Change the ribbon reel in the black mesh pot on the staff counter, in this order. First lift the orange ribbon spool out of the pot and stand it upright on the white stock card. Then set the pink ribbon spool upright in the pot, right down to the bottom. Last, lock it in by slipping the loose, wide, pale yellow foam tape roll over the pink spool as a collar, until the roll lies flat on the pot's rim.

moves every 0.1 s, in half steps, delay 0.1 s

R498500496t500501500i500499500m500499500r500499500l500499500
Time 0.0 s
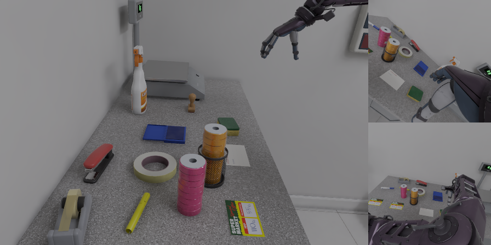C526 R577547473500600500400500504080t513490603i518589604m503590605r489590602l476588586e662498450

R488506486500498500500t500505502i500497501r500497500l500498501
R473514469500494500500t500519504i500490503m500494501
R456524448500488500500t500501500i500499500m500498500
R441534431500484500500t500497499l500499501
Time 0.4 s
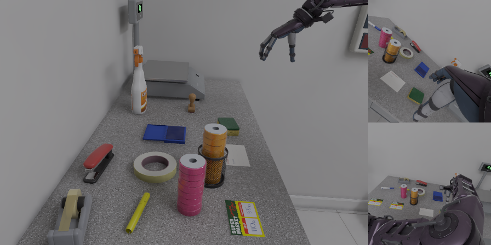C526 R574549470500600500400500502073t512499606i518583606m503586606r490587602l476586587e661498451

R432540422500478500500
R429542419500474500500l501500500
R428542418500470500500l500501500
R429542415498470501500
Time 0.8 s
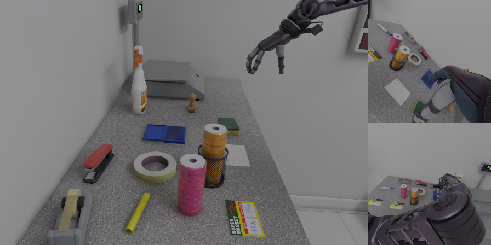C526 R560557454501600500401501485080t513493604i518583606m503587605r490587602l477586587e646496453

R429542415499468503500
R429540415499468503500e411520520
R429540417501468502500
R429542417500470500500
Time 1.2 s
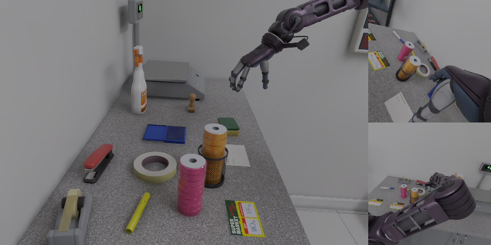C526 R548564440500600501406500467080t513492604i518583606m503587605r490587602l476586587e634497455

R428542418498472501500
R427542416498476501500
R431538420499480503500
R436536425501486502500
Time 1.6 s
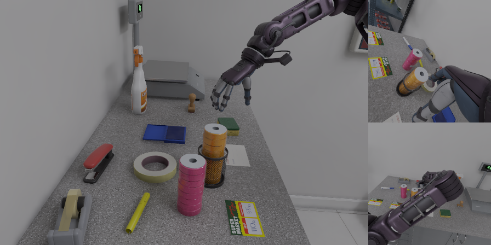C526 R533573423501600500414501450080t513492604i518583606m503587605r490587602l476586587e610501453

R446530437
R458524447
R474514466
R489506483
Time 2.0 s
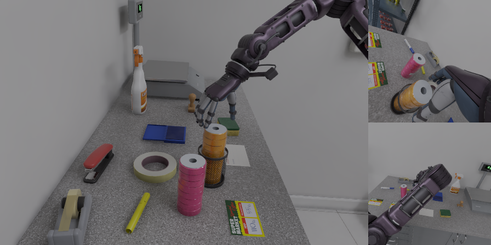C526 R525578414501600501415501447080t513492604i518583606m503587605r490587602l476586587e599502447

R497500495
R502498499498498501500
hold
hold
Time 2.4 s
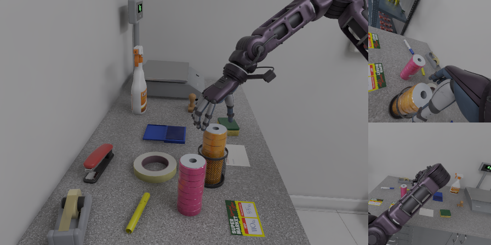C526 R524579413500600500415500447080t513492604i518583606m503587605r490587602l476586587e597502446

R501500497
hold
hold
R503498496
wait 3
R502518499
R504538498
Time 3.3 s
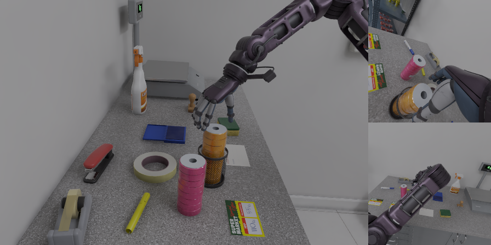C526 R524579413500600500416500447080t513492604i518583606m503587605r490587602l476586587e597502446

R504548498
R502538499
R501522497
hold
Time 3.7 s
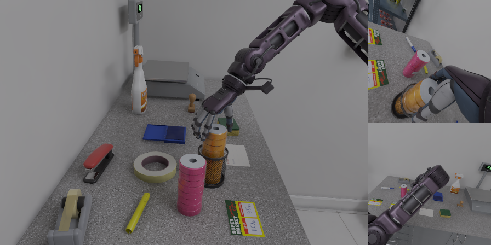C526 R524587413500600500415500447080t513492604i518583606m503587605r490587602l476586587e594505446

Ri500504499
R502500499
hold
Rt500514501i500490500m500488500r500488500l500493504
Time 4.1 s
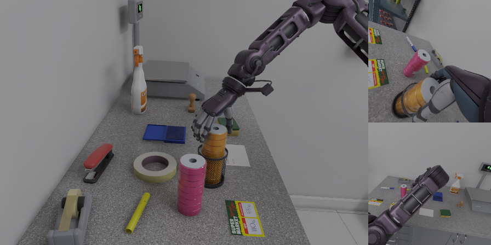C526 R524587413500600500416500446080t513492604i518586605m503587605r490587602l476586587e594505446

hold
Rt500512500i500489500m500488500r500489500l501493503
Rt500508499i500491499m500490500r500494500l501492503
Rt500500499i500501500m500499500
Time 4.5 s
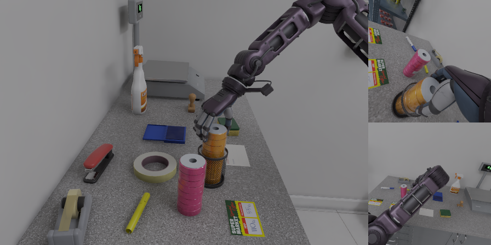C526 R524587413500600500416500447059t513504605i518576606m503575605r490575602l477579590e594505446

Rt500508500i500498500
Rt500517500i500495500m500499499l500498500
Rt501518500i500492501m500496500
Rt501518499i500488500m500492499r500497500l500498500
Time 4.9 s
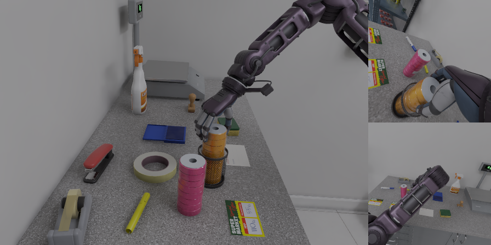C526 R524587413500600500416500446058t513506605i518576605m503576605r490572602l477573592e594505446

Rm500491500l500498500
Rm501491499
hold
hold
R503474496
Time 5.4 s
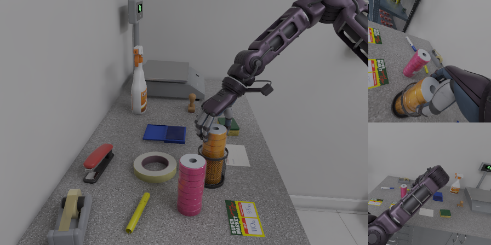C526 R524587413500600500416500446057t513506605i518575606m503575605r489570602l477571592e594505446

R503448496e522484504
R501416497e536476505
R502400499e539474503
R502392499e540472500
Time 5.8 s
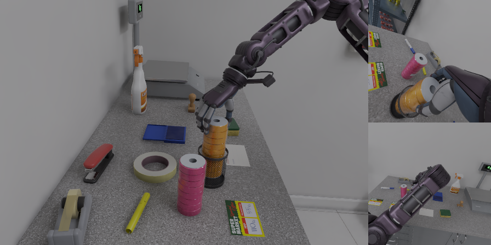C526 R524577413500600500416500447057t513505605i518575606m504575605r490570602l477571592e599501446

R505394502e537474502
R516416514e539484512
R529440535e546496526
R546468560e559510542
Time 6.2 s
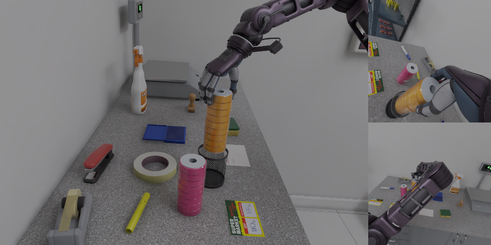C526 R526559415500600500415500447057t513505605i518575606m504575605r490570602l477571592e607498448

R558486581e570522555
R565504590e577534560
R568516591e577544560
R563536585e569552557
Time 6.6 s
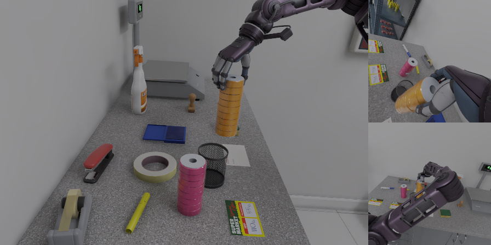C526 R535557428500600499415500447057t513505605i518575606m504575605r490570602l477571592e617501456

R556558577e559558551
R543580559502500499500e541556542
R531592540e526552534
R521584523e510542524
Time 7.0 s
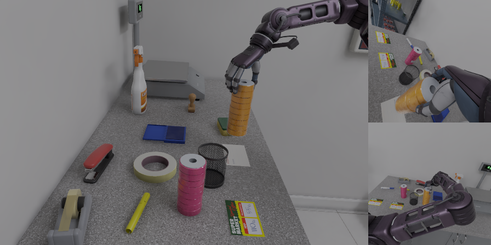C526 R546567443500600499415499447057t513505605i518575606m504575605r489570602l477571592e629512466

R513568512e504532516
R505538506
R503516501
Rt500519498i498489499m500493499r501498500
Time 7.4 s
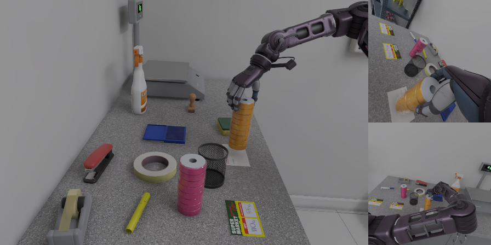C526 R549580447500600500415500447057t513505605i518575606m504575605r489570602l477571592e630518469

hold
hold
hold
R499506498
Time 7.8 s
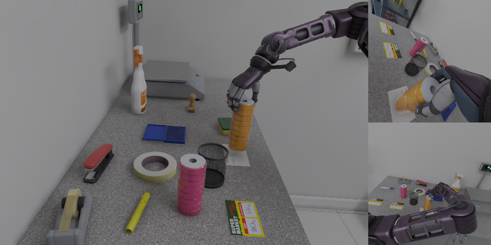C526 R549581447500600500415500447057t513505605i517575605m503575605r490569602l477571592e630518469

R497516499
R497526499
R497530499
R499530498
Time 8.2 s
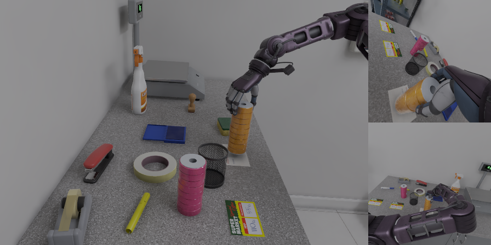C526 R548584447500600500415500447057t513505605i517575605m503575605r490569602l477571592e629519470

R499524498
R501514497
hold
hold
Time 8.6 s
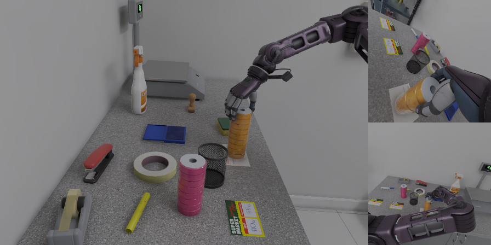C526 R548588447500600500415500447057t513505605i517575605m503574605r490569602l477571592e628521470

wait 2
Rt499510500i500495501m500497500r500499500
Rt499500500i500499500m500499500r500499500
Rt500498500i500502500m500502500r500502500l500502500
Rt500496500i500504500m500504500r500505500l500504500
Rt500490500i500510500m500511500r500512500l500510497
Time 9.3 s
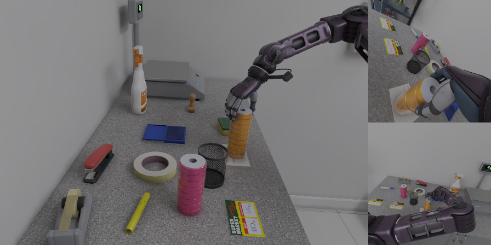C526 R548588447500600500415500447060t513503605i518576605m503575605r490570602l477571592e628521470

R499500498t500489499i500510500r500515500l500510496
Rt500493500i500506500m500506500l500508497
Ri500501500
Rl499505498
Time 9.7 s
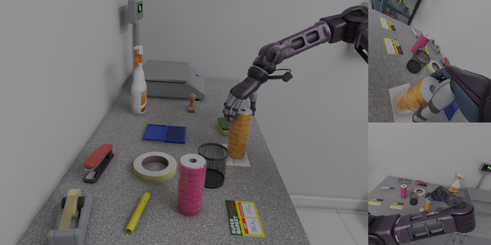C526 R548589447500600500415500447080t513493604i518587605m503586605r490585603l478580590e628521470

Rt500501500i500499500
hold
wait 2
R501472497t500499500i500501500m500501500r500501500l500501499
R500444496
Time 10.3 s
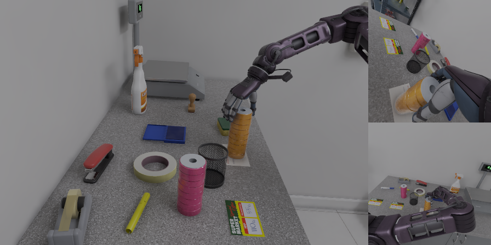C526 R548589447500600500415500447079t513493604i518586605m503586605r490586603l477585588e628521470

R494420487500498500500
R487418473500496500500
R470432448500492500500
R455452424500488500500
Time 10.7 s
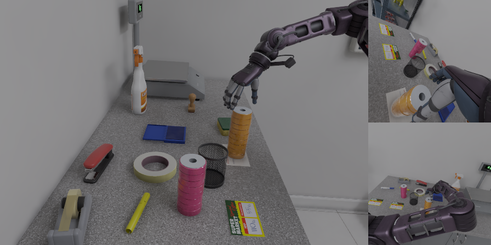C526 R547576446500600500416500446080t513492604i518587605m503586605r490587603l477583588e629516468

R444470405500484500500
R438476399500482500500
R439480396500480500500e416480457
R438480394498478501500e415488455
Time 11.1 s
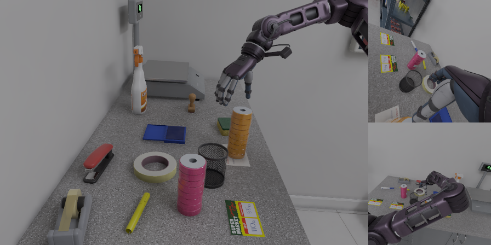C526 R537569430500600501422501438080t513492604i518587605m503586605r490587603l477583588e617508461

R439480396498480501500e417492450
R439478396498482501500e418492443
R439478396501484502500e421492436
R439478396499488503500
